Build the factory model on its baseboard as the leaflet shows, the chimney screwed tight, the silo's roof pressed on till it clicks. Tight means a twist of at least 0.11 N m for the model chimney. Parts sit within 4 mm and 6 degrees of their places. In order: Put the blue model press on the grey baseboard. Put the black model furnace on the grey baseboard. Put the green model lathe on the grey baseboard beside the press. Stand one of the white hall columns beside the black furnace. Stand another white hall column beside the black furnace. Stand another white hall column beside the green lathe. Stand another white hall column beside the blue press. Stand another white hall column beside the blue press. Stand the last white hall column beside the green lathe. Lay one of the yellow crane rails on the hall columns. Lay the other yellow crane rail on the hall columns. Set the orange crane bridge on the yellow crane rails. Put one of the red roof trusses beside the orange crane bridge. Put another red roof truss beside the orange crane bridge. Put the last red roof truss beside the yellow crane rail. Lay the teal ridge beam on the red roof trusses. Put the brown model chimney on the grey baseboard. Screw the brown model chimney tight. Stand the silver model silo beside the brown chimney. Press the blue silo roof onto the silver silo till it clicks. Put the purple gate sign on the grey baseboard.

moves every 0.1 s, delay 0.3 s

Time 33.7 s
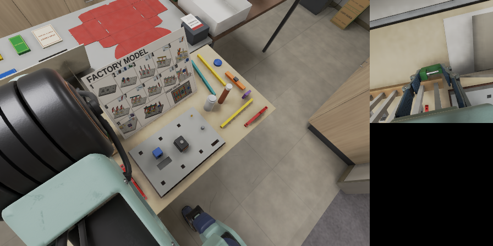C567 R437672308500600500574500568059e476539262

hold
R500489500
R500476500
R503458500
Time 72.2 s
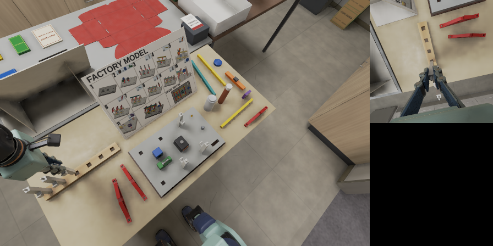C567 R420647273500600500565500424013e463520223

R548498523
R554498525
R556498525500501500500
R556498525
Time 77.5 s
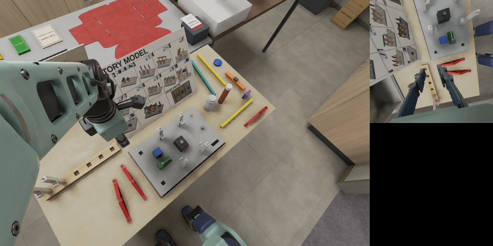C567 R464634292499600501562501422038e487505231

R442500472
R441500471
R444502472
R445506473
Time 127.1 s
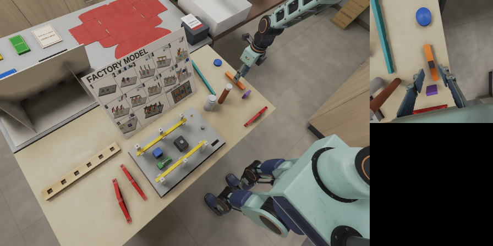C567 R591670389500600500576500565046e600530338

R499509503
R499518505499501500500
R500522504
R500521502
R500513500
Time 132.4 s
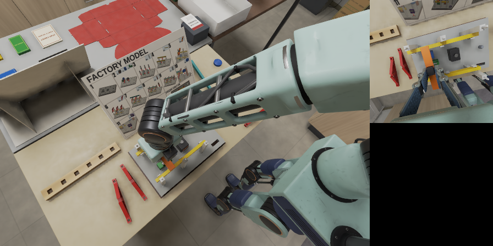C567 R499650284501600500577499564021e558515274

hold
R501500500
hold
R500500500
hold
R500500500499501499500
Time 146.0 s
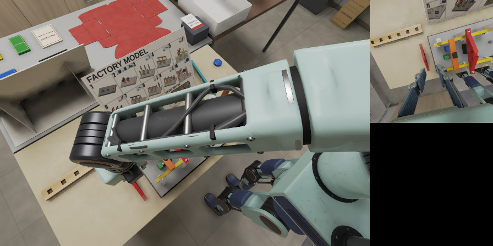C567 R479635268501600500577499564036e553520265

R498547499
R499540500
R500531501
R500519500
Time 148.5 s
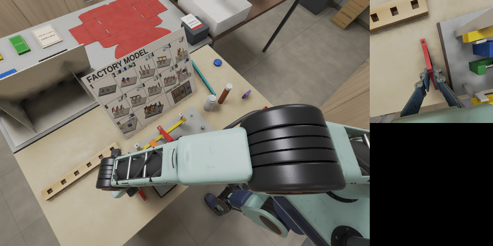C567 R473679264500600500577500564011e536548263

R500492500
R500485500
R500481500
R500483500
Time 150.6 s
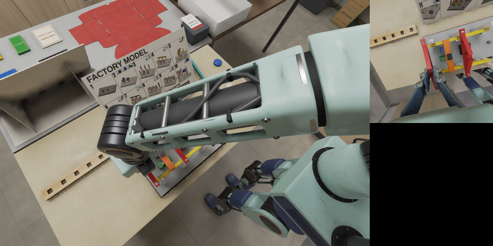C567 R486636274499600499578501563011e557515268

hold
hold
R504502503
R508503506
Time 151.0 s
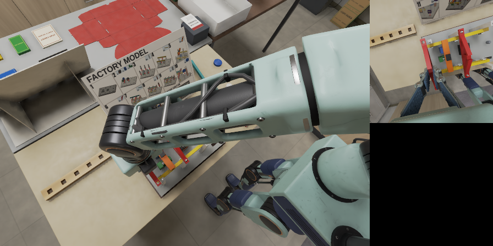C567 R487638274500600499578501563011e557516268

R508504507
R506504505
R504504502
R501504501
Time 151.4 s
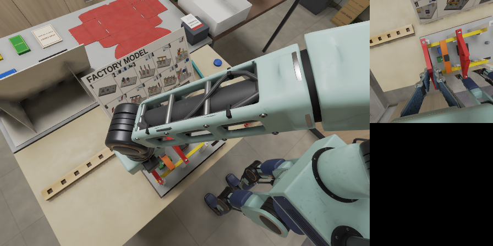C567 R489639276500600499578501563011e557515269

R499504501
R499506500
R500508500
R501510500
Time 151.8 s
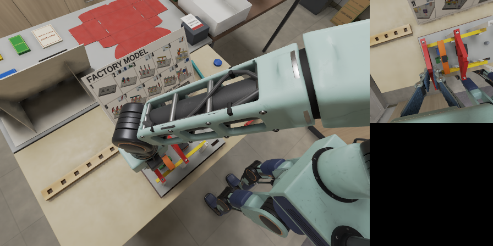C567 R490641277500600499578500563011e558515270

R500509500
R500505500
R501503499
R500503500
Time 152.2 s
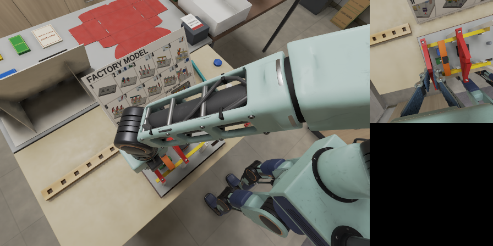C567 R490644277500600499578500563011e556517270

hold
hold
hold
R500503500500500500514
R500503500500500500511
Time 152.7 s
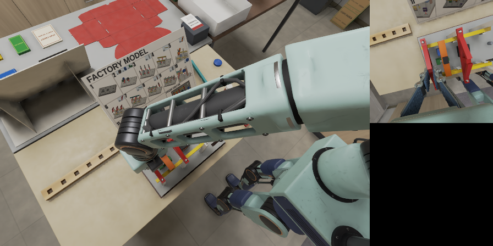C567 R490645277500600500578501563011e556517270

hold
hold
R501494500
R500485500
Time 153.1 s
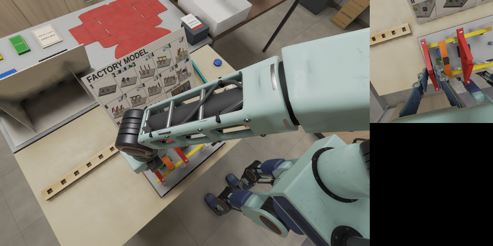C567 R490646277500600500578500563022e555517270

R501470501
R502454503500501500500
R510454514500505500514
R522470531500512499500
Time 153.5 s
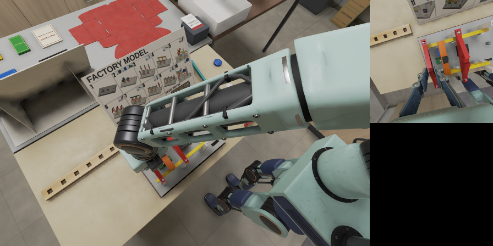C567 R490641277500600500578501563022e557516270

R532487544499516499500
R535496549499518500500
R538499550500519499500
R539500549501519499500
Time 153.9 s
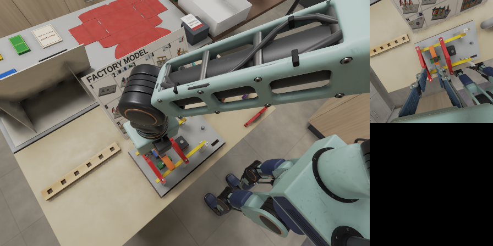C567 R497625286499600500585501553035e567507271

R540501547500519499500
R542500546500520499500
R544500543500520499500
R547500540501520499500
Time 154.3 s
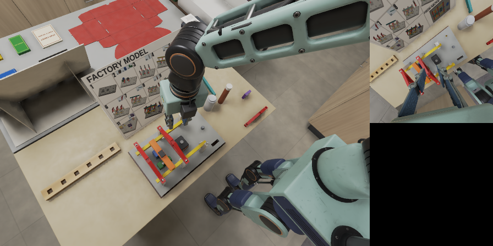C567 R513625307499600499596501527036e575502277

R550500536501520500500
R553500532501520500500
R555500527500520499500
R558500522500521499500
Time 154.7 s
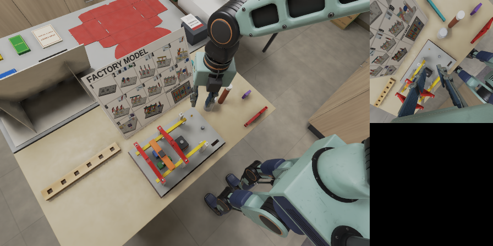C567 R533625326499600500600500497036e583499282

R560500516500520499500
R562499511501520499500
R561499507501519499500
R562500504500519499500
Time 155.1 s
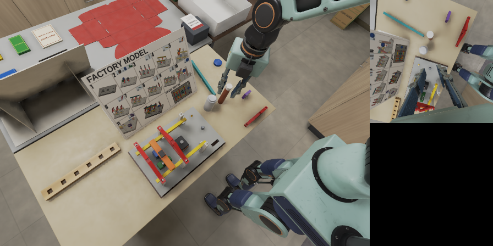C567 R558625337499600499594501466036e593495284

R561500503500518499500
R562500503500518498500
R558507502500517498500
R548519502500514499500
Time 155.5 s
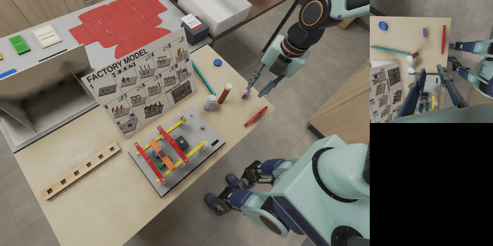C567 R584625339499600500581501441036e604492282

R532532502500510499500
R515543502
R503549501
R499550500
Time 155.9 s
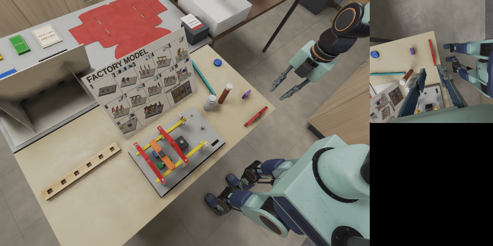C567 R607630340499600500565501424036e610491284

R499550500
R499549500
R499544500
R499532500
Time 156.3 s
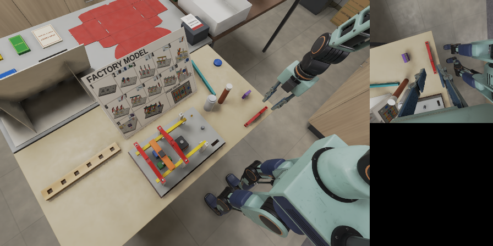C567 R609651340500600499563499422036e601499303

R499519500
hold
hold
hold
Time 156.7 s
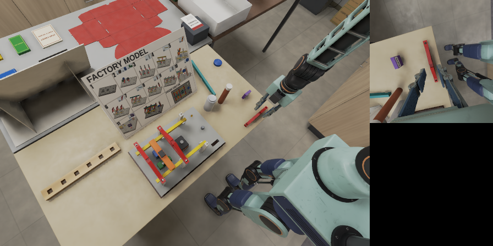C567 R609668340501600500563499423036e604511323

hold
hold
R500510499
R499519498500501501500
R499523499
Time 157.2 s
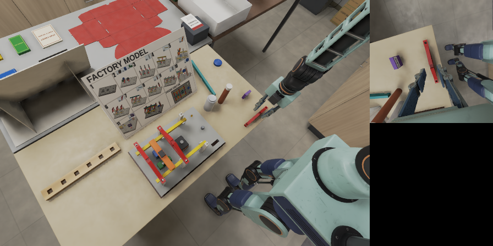C567 R609669340500600500563500423036e606512325

R500520500500500500500
R500513499
hold
hold
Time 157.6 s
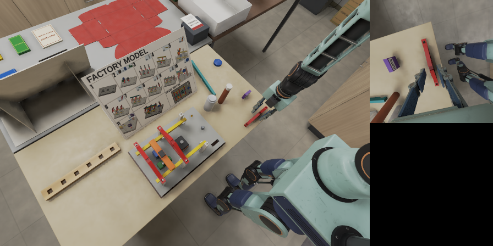C567 R609675340500600500563500422036e610518331

R500499500500500500464
hold
hold
hold
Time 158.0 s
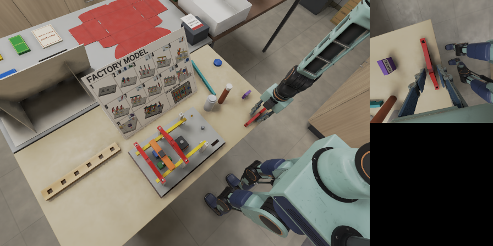C567 R609678339500600500563500422036e612521334

hold
hold
hold
hold
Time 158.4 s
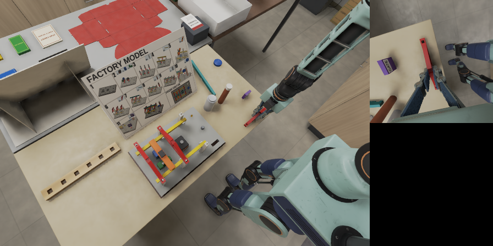C567 R609678339500600500563500422012e611521334

R500499500
R500492500
R500485500
R500482500
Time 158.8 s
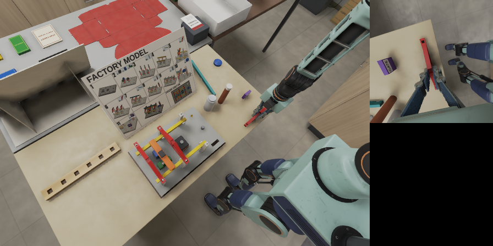C567 R609678339500600500563500422011e611521334

R500483500
R500489500
hold
hold
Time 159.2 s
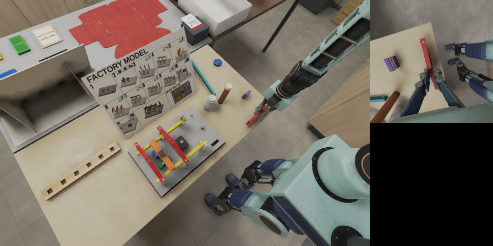C567 R609672340500600500563500422011e609516329

hold
R499490500
R497477499500498500500
R487463494500492500500
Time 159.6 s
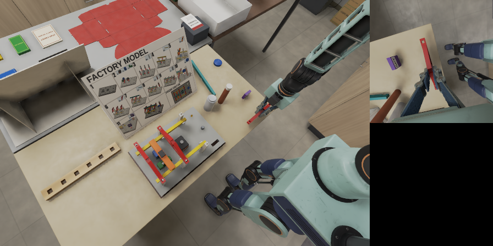C567 R609670339500600500563500422011e607514326

R474457489500486500500
R459464484500479500500
R448475479499473499500
R443483477499469499500
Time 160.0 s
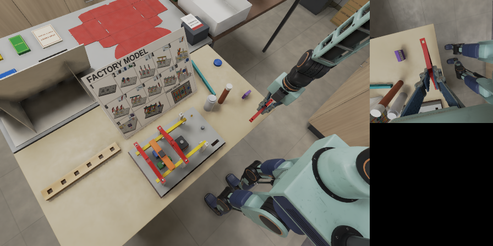C567 R605658338499600500569501427011e602506316

R442485477499469500500
R443485477499469501500
R443486477500469501500
R442486477500469501500
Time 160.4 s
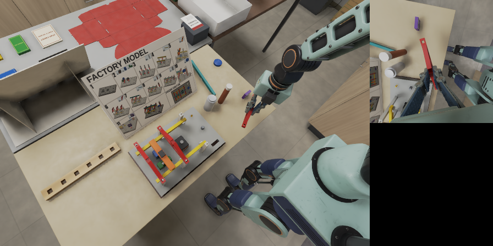C567 R583648329501600500592499461011e592499295

R442486476499469501500
R442486476499469502500
R443486477499469502500
R443486477499469501500
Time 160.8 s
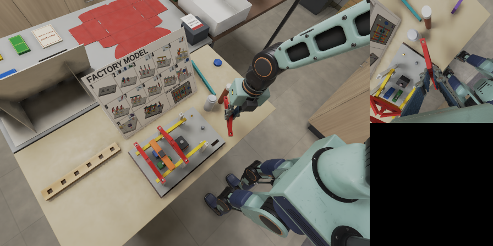C567 R558642319500600500600500508011e588497285

R447489479500472501500e484507492
R464499485500481501500
R482509492500490501500
R494509499
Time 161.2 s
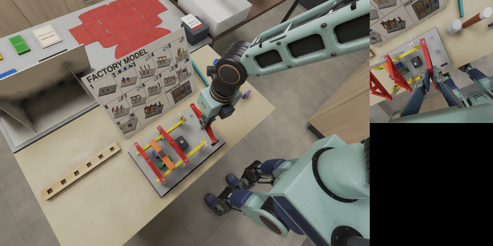C567 R533636309500600499586500552011e582499280

hold
hold
hold
hold
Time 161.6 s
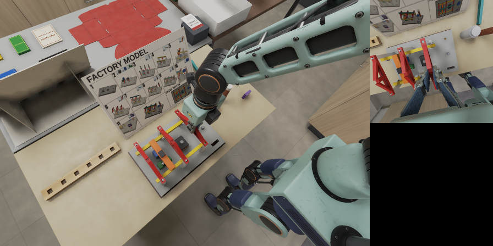C567 R525638306500600499578501563011e577502280

R505501502
R509503504
R509504505499501500500
R507505504
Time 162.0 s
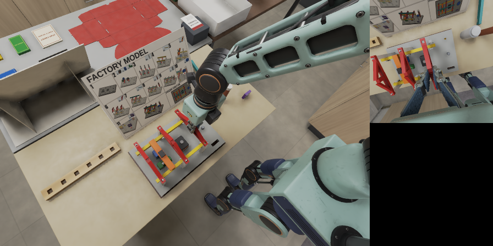C567 R526638306499600499578501563011e577502280

R504505502
R501504500
R500504500
R500506500
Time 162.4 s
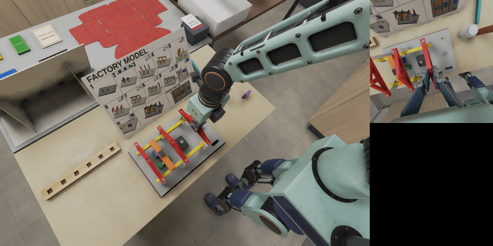C567 R529640308499600498578502562011e577502281

R500508500
R500510500
R500508500
R500506500
